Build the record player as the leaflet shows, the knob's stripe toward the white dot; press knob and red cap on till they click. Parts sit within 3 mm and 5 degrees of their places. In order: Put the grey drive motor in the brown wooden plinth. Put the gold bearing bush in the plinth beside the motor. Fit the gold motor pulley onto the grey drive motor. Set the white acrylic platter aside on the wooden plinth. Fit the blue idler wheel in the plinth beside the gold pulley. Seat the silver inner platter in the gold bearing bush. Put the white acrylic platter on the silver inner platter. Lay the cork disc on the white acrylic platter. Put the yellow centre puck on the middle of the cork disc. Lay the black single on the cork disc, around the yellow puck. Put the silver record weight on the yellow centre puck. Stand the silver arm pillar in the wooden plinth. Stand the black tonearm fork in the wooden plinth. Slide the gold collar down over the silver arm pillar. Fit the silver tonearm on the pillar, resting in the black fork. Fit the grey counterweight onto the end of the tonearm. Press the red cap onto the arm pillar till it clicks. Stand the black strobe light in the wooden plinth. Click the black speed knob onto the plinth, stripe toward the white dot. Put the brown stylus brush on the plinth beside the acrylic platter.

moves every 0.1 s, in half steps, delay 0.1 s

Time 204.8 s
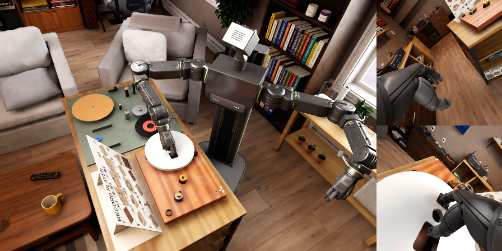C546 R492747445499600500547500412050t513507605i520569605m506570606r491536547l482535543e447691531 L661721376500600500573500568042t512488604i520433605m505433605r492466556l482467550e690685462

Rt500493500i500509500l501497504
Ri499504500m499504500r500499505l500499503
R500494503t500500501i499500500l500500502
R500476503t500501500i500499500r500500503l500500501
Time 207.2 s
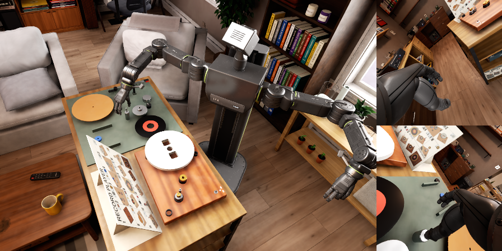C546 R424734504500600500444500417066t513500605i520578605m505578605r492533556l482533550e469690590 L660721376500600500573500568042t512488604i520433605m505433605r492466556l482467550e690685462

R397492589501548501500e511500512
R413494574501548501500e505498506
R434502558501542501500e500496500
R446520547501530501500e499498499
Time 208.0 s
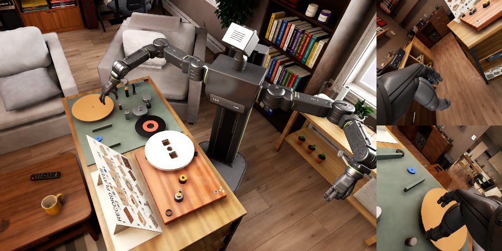C546 R401740524501600500418501443066t513500605i520578605m505578605r492533556l482533550e470690592 L660721376500600500573500568042t512488604i520433605m505433605r492466556l482467550e690686462

R498520504
hold
hold
hold
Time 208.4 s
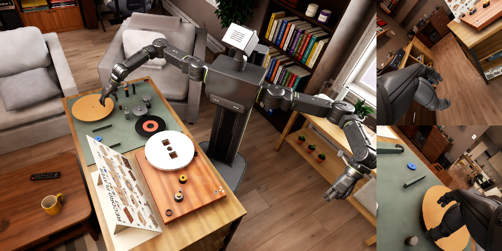C546 R401743524500600500418500443066t513500605i520578605m505578605r492533556l482533550e470690592 L660721376500600500573500568042t512488604i520433605m505433605r492466556l482467550e690686462

R501498499
R499484490t500504500i500495500m500495500
R497472476500496500500
R494476446500482500500t500504500i500496500m500495500
R491492416500468500500t500504500i500495500m500495500
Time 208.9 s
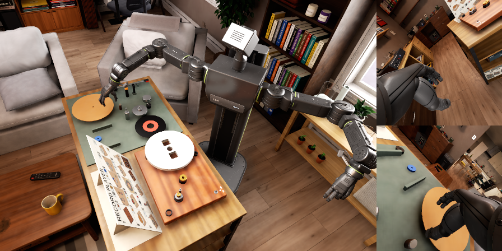C546 R400741522500600501418500442058t513503605i520574605m505574605r492533556l482533550e469690591 L660720376500600500573500568042t512488604i520433605m505433605r492466556l482467550e690686462

R486508388500458500500t500504500
R484516371499452501500t500504500
R483518361499450501500t500508500i499496500m500496499r500500499
R483520358499450501500t500501500i500499500m500500499
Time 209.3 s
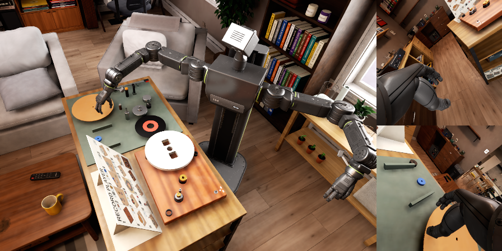C546 R398741507500600501431501427050t513507605i520570605m505570605r492533556l482533550e461690581 L660721376500600500573500568042t512488604i520433605m505433605r492466556l482467550e690686462

R485518356499450501500i500501500m500501500e441498374
R485518359499450501500t500498500e449498368
R487518373499452501500i500501500e460498371
R489522393499458501500
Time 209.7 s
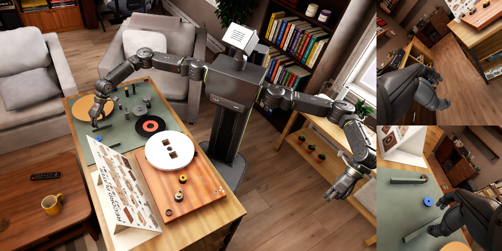C546 R395745481501600501458501409048t513509605i520570605m505570605r492533555l482533550e451690561 L660721376500600500573500568042t512488604i520433605m505433605r492466556l482467550e690686462

R490530425499472501500
R495538453
R497534479
hold
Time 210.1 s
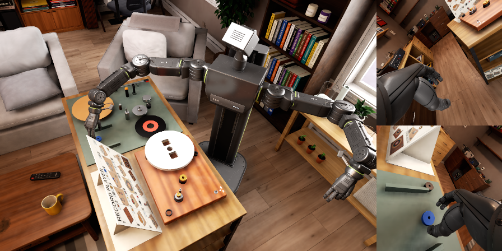C546 R394751469501600501472501404048t513509605i520570605m505570605r492533555l482533550e448691545 L660721376500600500573500568042t512488604i520433605m505433605r492466556l482467550e690685462

R500506500499500501500
hold
R501498501
hold
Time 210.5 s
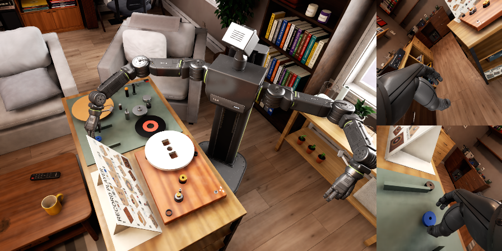C546 R394752468500600500472500404048t513509605i520570605m505570605r492533555l482533550e448692543 L660721376500600500573500568042t512488604i520433605m505433605r492466556l482467550e690685462

R501508501
R501520501
R501532501
R501538501
R501532501
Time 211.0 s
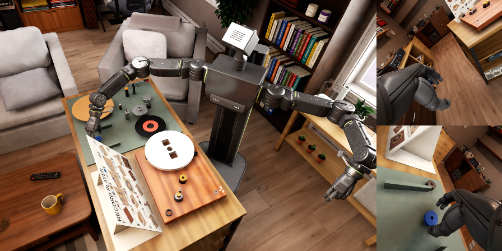C546 R394755468500600500472500404048t513509605i520570605m505570605r492533555l482533550e448693543 L660721376500600500573500568042t512488604i520433605m505433605r492466556l482467550e690686462

R501520501
hold
R501502501
Rt500505500i500495500m500495500
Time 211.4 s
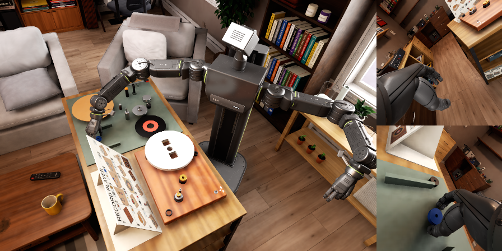C546 R394759468500600500472500404048t513509605i520570605m505570605r492533555l482533550e448694542 L660721376500600500573500568042t512488604i520433605m505433605r492466556l482467550e690685462

Rt500511500i500489500m500489500
Rt500512500i500488500m500488500
Rt500502500i500499500m500499500
Rt500507498i500498499m500498499l500500499
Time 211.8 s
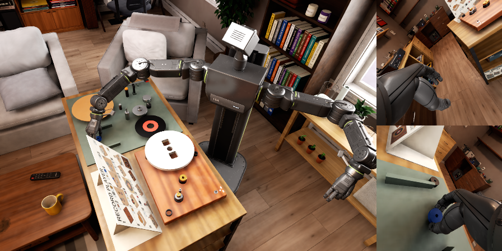C546 R394759468500600500472500404032t513516605i520560606m505560606r492533555l482533550e448694542 L660721376500600500573500568042t512488604i520433605m505433605r492466556l482467550e690685462

Rt501511497i499496498m500496498r500500498l500500498
Rt501512498i499494499
Rt501511498i499494499m500494498r500500497l501500498
Rm500494499l501500498
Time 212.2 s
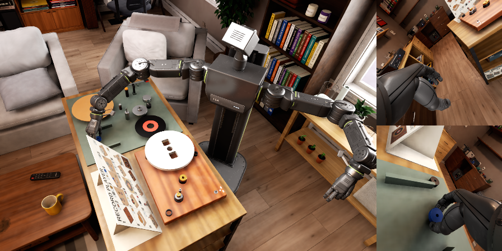C546 R394759468500600500472500404031t513518604i520561605m505561605r492533554l482533548e448694542 L660721376500600500573500568042t512488604i520433605m505433605r492466556l482467550e690686462

Rt501511498r500500498
Rr500500498l500500498
hold
R500496503r500500498l500500498
R501478501
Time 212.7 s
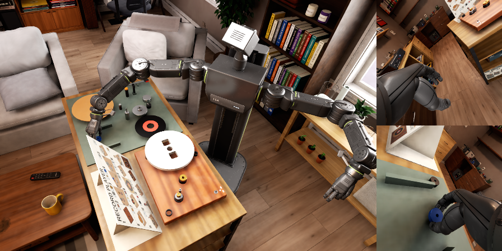C546 R394759468500600500472500404030t513518604i520560605m505561605r492533550l482533545e448694542 L660721376500600500573500568042t512488604i520433605m505433605r492466556l482467550e690686462

R506452500
R523422492r500501499l500501499
R543406485500498500500
R568416473500486500500
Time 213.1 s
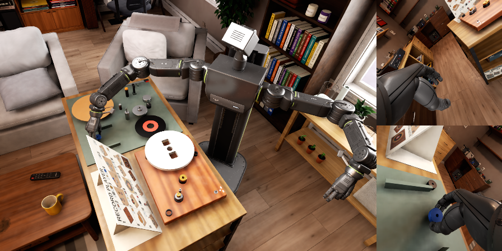C546 R394755468500600500472500404030t513518604i520560605m505561605r492533549l482533544e448692544 L660721376500600500573500568042t512488604i520433605m505433605r492466556l482467550e690686462

R586438464500472500500e502478517
R605464455499464499500r500501499l500501499e501484507 Le499494501
R618478448499462499500
R627488446499462499500
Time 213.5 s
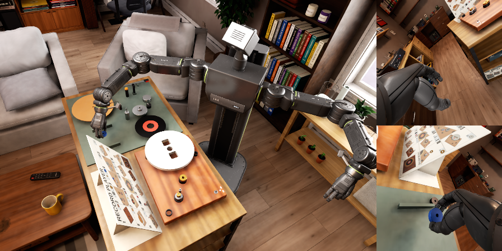C546 R407742462499600500483500401030t513518604i520560605m505561605r492534548l482535543e448688548 L660720376500600500573500568042t512488604i520433605m505433605r492466556l482467550e690685462

R631490445499462499500
R633492443499462499500m500494498r499501499
R631492442500462497500
R630492437501462499500e496492452 Le497500497
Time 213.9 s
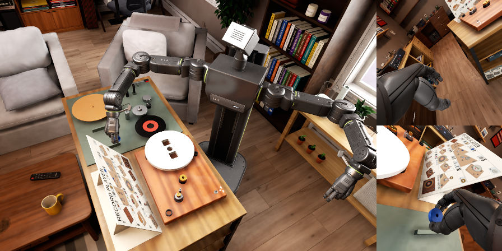C546 R427740453499600499504499400030t513518604i520560605m505561605r492535547l482535543e448688546 L660721376500600500573500568042t512488604i520433605m505433605r492466556l482467550e690685462

R629492436501462499500e497490440
R626492430500462500500e499492431
R623492427499462499500e502494419
R621492424499462499500e507492410
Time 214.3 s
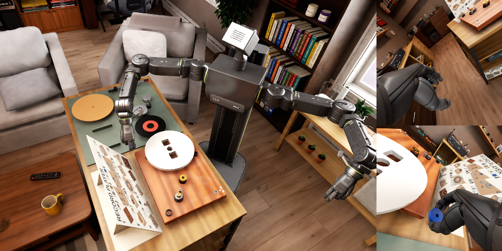C546 R448739442499600500525500403030t513518604i520560605m505560605r491536547l482535543e447687538 L660721376500600500573500568042t512488604i520433605m505433605r492466556l482467550e690685462

R617490420499462499500
R614490417499460499500
R610490412499460499500
R606492408499460499500
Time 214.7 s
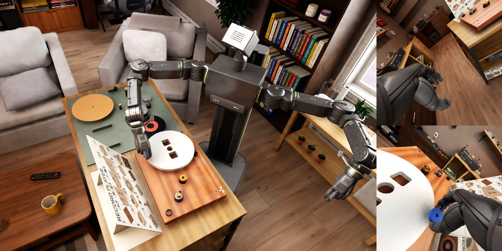C546 R467738429500600500545500411030t513518604i520560605m505560605r491536547l482535543e449686522 L660721376500600500573500568042t512488604i520433605m505433605r492466556l482467550e690685462

R603490405499460499500e546504376
R600490402499460501500
R599490401499460501500
R598490399497460500500
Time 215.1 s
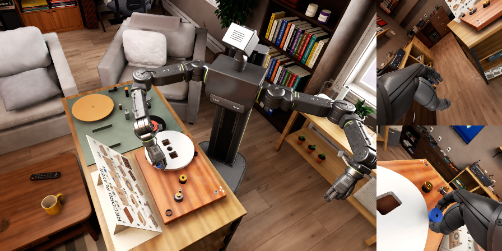C546 R484736413500600500564500423030t513518604i520560605m505560605r491536547l482535543e455686503 L660721376500600500573500568042t512488604i520433605m505433605r492466556l482467550e690685463

R595492399497460500500
R586494407497462500500
R573500422499466501500
R552516447499478501500
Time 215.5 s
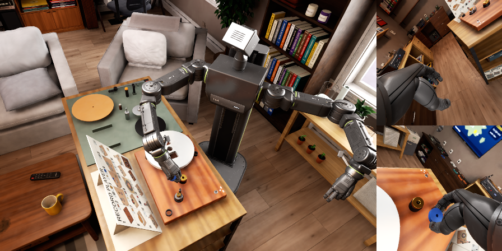C546 R498735399500600500578500438030t513518604i520560605m505560605r491536547l482535543e470689482 L661721376500600500573500568042t512488604i520433605m505433605r492466556l482467550e690685463

R532530470
R515530486
hold
hold
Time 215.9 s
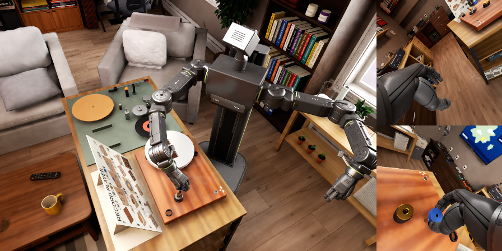C546 R507738389500600500585500448030t513518604i520560605m505560605r491536547l482535543e481692473 L661721376500600500573500568042t512488604i520433605m505433605r492466556l482467550e690685463

hold
hold
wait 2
R497498506
Re502494496
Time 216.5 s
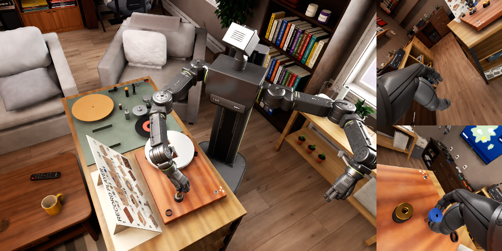C546 R507740389500600499585500448030t513518604i520560605m505560605r491536547l482535543e482693473 L661721376500600500573500568042t512488604i520433605m505433605r492466556l482467550e690685463

hold
hold
hold
hold
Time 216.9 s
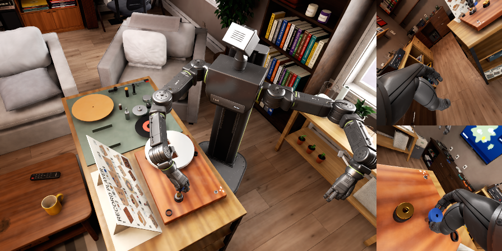C546 R507740389500600500585500448030t513518604i520560605m505560605r491536547l482535543e481692473 L661721376500600500573500568042t512488604i520433605m505433605r492466556l482467550e690685463

hold
R501502504499500499500t500511498i500495499r500501500
R501506504
R500510503
R500512503
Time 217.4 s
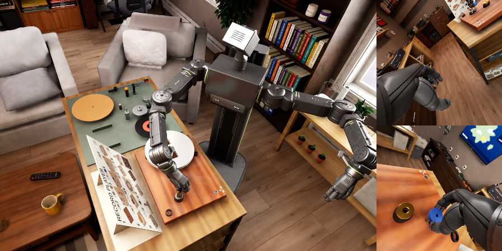C546 R507740389500600499585499448030t512518604i520560605m505560605r491536547l482535543e481692473 L661721376500600500573500568042t512488604i520433605m505433605r492466556l482467550e690685463

R500512503
R500512503
R498512504
R498512504
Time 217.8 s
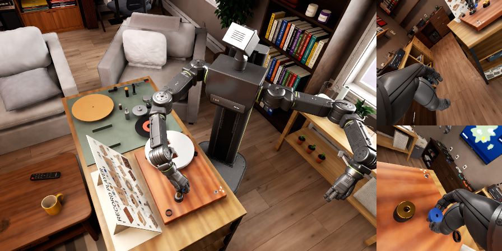C546 R507743389500600499585499448030t512518604i520560605m505561605r491536547l482535543e482693473 L661721376500600500573500568042t512488604i520433605m505433605r492466556l482467550e690685463

hold
hold
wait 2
Rt500506499i500498500m500497499
Rt500499500i500499500m500499500
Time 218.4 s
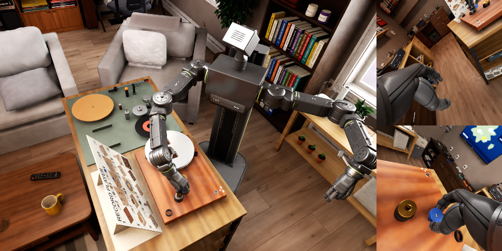C546 R507744389500600499585499448030t512518604i520560605m505561605r491536547l482535543e482694473 L661721376500600500573500568042t512488604i520433605m505433605r492466556l482467550e690685463

Ri500501500m500501500
Rt500498500i500502500m500501500
Rt500498500i500502500m500502500
Rt500497500i500503500m500503500
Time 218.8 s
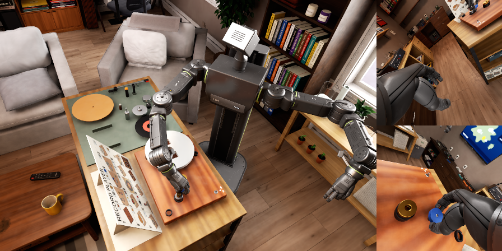C546 R507744389500600499585499448034t512516604i520562605m506563605r491536547l482535543e482694473 L661721376500600500573500568042t512488604i520433605m505433605r492466556l482467550e690685463

Rt500495500i500505500m500505500r500498502l500499503
Rr500498503
Rt501497500r500498506l501498505
Rl500500503
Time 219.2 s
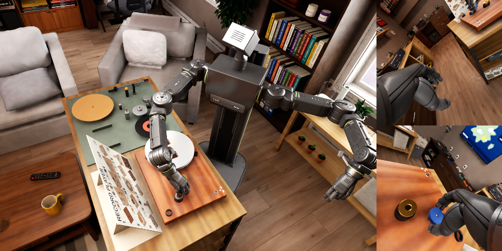C546 R507744389500600499585499448043t512512604i521567605m506567605r491535549l481534545e482694473 L660721376500600500573500568042t512488604i520433605m505433605r492466556l482467550e690685463

R500486503i499501500l500500502
R500464506r500500502l500500501
R491442519r500500502l500500501
R478428547500504500500
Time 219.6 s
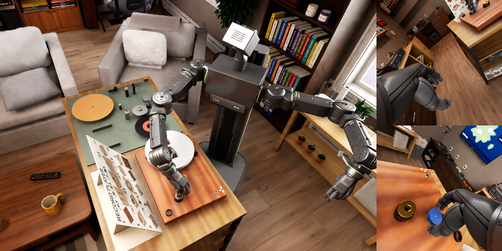C546 R507742389500600499585499448045t513510604i520568605m506568605r491534554l482534548e481694473 L660721376500600500573500568042t512488604i520433605m505433605r492466556l482467550e690685463

R462438576501508499500t500501500l501499502e415460570 Le497500494
R448460605501512499500t500506500i500497500m500497500l501499501e397470598
R441484622501514499500t500503500i500498500m500498500e398476613
R439498632501514499500t500503500
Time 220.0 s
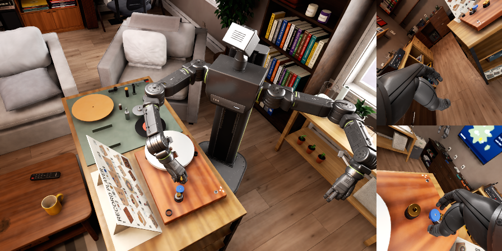C546 R502733398500600499583500445043t513512604i520567605m506567605r491534555l482533550e469688483 L661721376500600500573500568042t512488604i520433605m505433605r492466556l482467550e690685463

R438502633501514499500t500507499i500496499m500496499r500500499l500500499
R436504635501514499500t500501500i500499500m500499500r500500501l500500501
R436506635501514499500t500505500i500497500m500497500r500500499l501500500
R436506635501514499500t500497501i500500501m500500501r500500501l500500501
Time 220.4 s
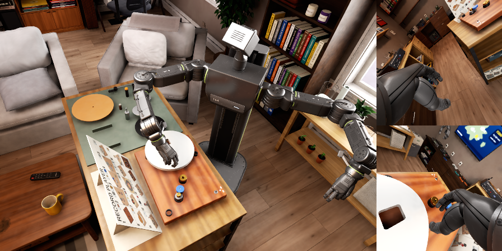C546 R492732419500600498579499438034t513518604i520564605m506564605r492534555l482533549e455686504 L661721376500600500573500568042t512488604i520433605m505433605r492466556l482467550e690684463

R438506633503514497500t500497500e466502637
R437506632504514499500m500501500e476500642
R437506632503514500500e487502640 Le500508497
R435504633503514500500e498504643
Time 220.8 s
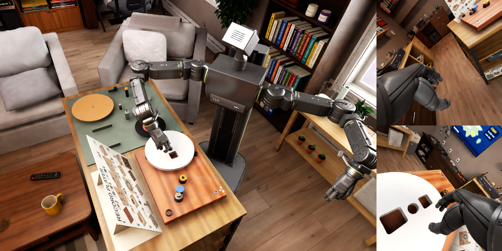C546 R482733440500600499573499432037t513515604i520564606m506564606r492533556l482533550e448686527 L660721376500600500573500568042t512488604i520433605m505433605r492466556l482467550e690684463

R435506633501514499500
R437506632501514499500
R437506632501514499500
R437506632503514500500
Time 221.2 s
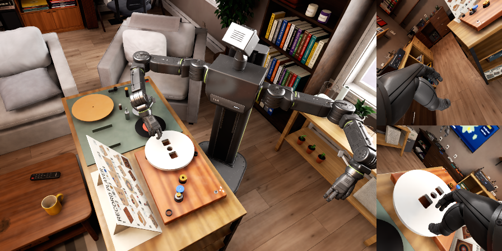C546 R472734461500600499568499426037t513514604i520564606m506564605r492533556l482533550e448688551 L660721376500600500573500568042t512488604i520433605m505433605r492466556l482467550e690685462

R437506632503514500500
R437506632503514500500
R437504632503514500500
R436504635503514500500e568510603
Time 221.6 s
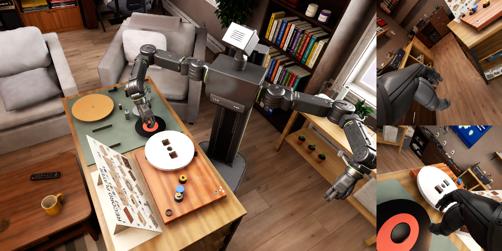C546 R462735482500600499561499421037t513514604i520564606m506564605r492533556l482533550e456689572 L660721376500600500573500568042t512488604i520433605m505433605r492466556l482467550e690685462

R436506635501514499500e568510592
R437506632501514499500e570512585
R438508628501514499500e564504569
R444510619503514500500e557488559
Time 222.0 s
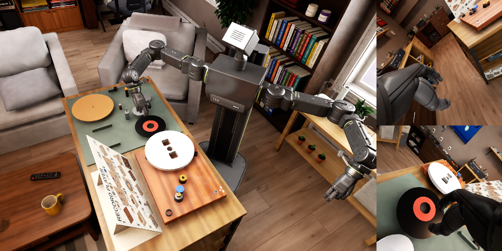C546 R451736503500600499555499416037t513514604i520564606m506564605r492533556l482533550e467690588 L660721376500600500573500568042t512488604i520433605m505433605r492466556l482467550e690685462

R455518599503512500500e544472541 Le500502500
R467532568e525472524
R481536539e511482509
Re503492503
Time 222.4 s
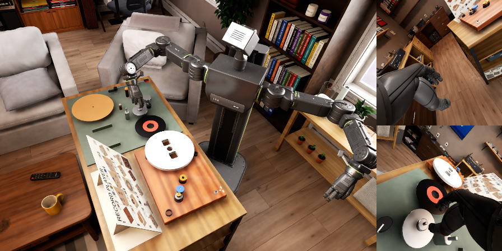C546 R444738518501600499550499413037t513514604i520564606m506564605r492533556l482533550e474688596 L660721376500600500573500568042t512488604i520433605m505433605r492466556l482467550e690685462

hold
hold
hold
hold
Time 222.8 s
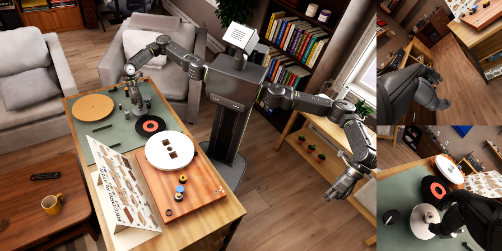C546 R442742521501600500549500413037t513514604i520564606m506564605r492533556l482533550e475687596 L660721376500600500573500568042t512488604i520433605m505433605r492466556l482467550e690685462

hold
R500500500
hold
R501500499
hold
hold
R500500500
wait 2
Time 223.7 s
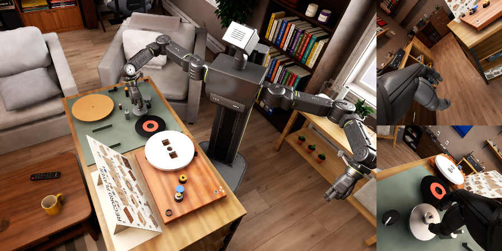C546 R443742521501600500549500413037t513514604i520564606m506564605r492533556l482533550e475687596 L660721376500600500573500568042t512488604i520433605m505433605r492466556l482467550e690685462

R501518501499502501500
R503534503
R504546504
R503546503
R501534501
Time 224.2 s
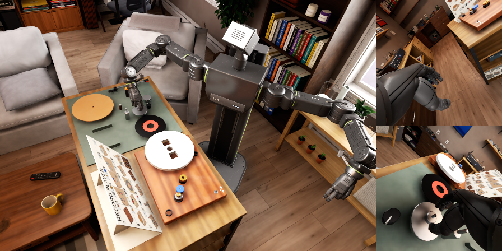C546 R443746521500600500548500412037t513514604i520564606m506564605r492533556l482533550e475687596 L660721376500600500573500568042t512488604i520433605m505433605r492466556l482467550e690685462

hold
hold
Rt500503500i500496500m500497500
Rt500508500i500491500m500492500
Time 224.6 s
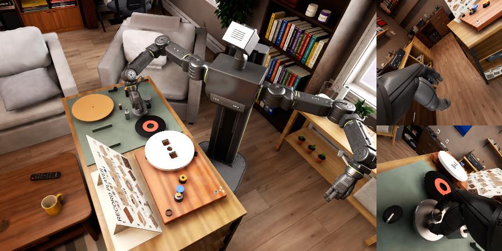C546 R443750521500600500548500412037t513514604i519564606m506564605r492533556l482533550e474687595 L660721376500600500573500568042t512488604i520433605m505433605r492466556l482467550e690685462

Rt500512500i500487500m500488500
Rt500511500i500490499m500489500
Rt500498500i500492499m500494500
Rt501505498i500495498m500498498r500500499
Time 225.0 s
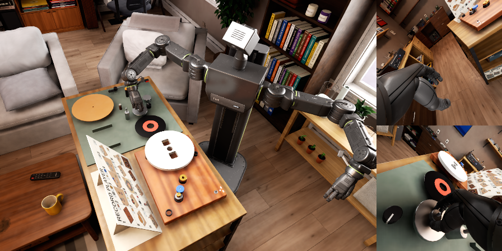C546 R443750521500600500548500412023t512520605i520556606m506555606r492533556l482533550e474687595 L661721376500600500573500568042t512488604i520433605m505433605r492466556l482467550e690685462

Rt501513496i499493497m499495497r500500498l501500498
Rt502521494i498491497m499494497r500500497
Rm499493497l501500498
Ri498490497r500500498l501500498
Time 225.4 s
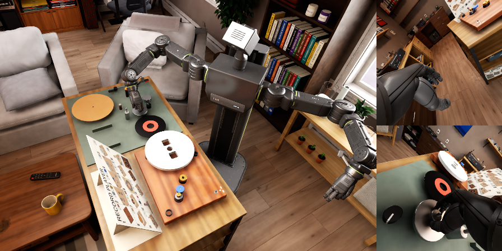C546 R443750521500600500548500412022t512520604i520555605m505554605r492533554l482533549e474687595 L660721376500600500573500568042t512488604i520433605m505433605r492466556l482467550e690685462

Rm500493497r500500498
Rr500500498l500500498
hold
Rr500500498l500500498
hold
R500496503r500500498l500501498
R500488503
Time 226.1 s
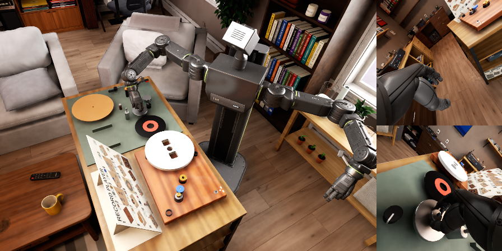C546 R443750521500600500548500412021t512521604i520555605m505554605r492533550l482533545e474687595 L660721376500600500573500568042t512488604i520433605m505433605r492466556l482467550e690685462

R500480503
R501474501i499489497r500501499l500501499
R501472501
R500472500
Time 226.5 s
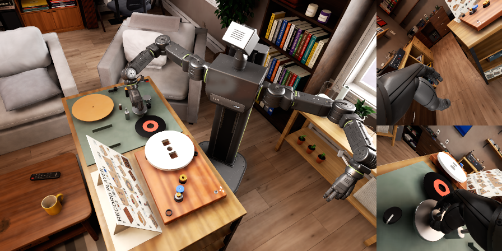C546 R443748521500600500548500412021t512521604i520555606m505554605r492534548l482534543e475687596 L660721376500600500573500568042t512488604i520433605m505433605r492466556l482467550e690685462

R499476501
Rt503518495r500501499
hold
R501496501
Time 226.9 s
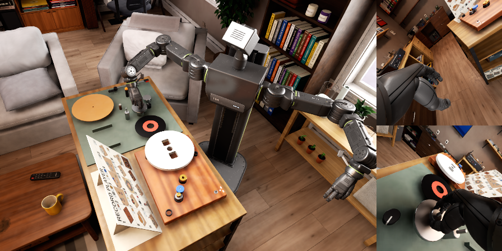C546 R443744521500600500548500412021t512521604i521555606m505554605r492535548l482535543e475687596 L660720376500600500573500568042t512488604i520433605m505433605r492466556l482467550e690685462

hold
Rr499501500
R500494500
R503474497
R506452492
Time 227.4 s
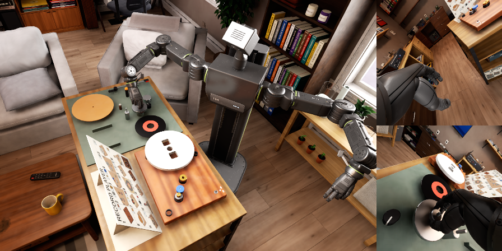C546 R443744521500600500548500412021t513521604i521555606m505554605r491536547l482535543e475687596 L660721376500600500573500568042t512488604i520433605m505433605r492466556l482467550e690685462

R520440471
R530442447
R544458427
R550474413
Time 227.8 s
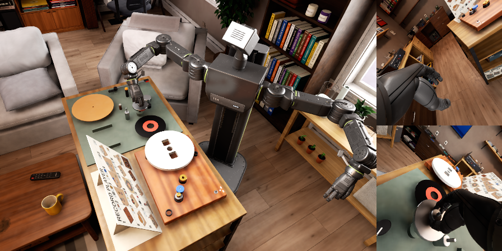C546 R446735516500600500548500412021t513521604i521555606m505554605r491536547l482535543e475686596 L660720376500600500573500568042t512488604i520433605m505433605r492466556l482467550e690685462

R553486407
R555492406
R556494407
R556494407e451510441
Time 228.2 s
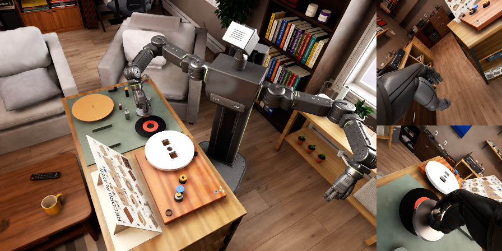C546 R453733503500600501548501412021t513521604i521555606m505554605r491536547l482535543e468685590 L660721376500600500573500568042t512488604i520433605m505433605r492466556l482467550e690685462

R555494406
R555492406
R555492406
R556494407i497488496m500494498
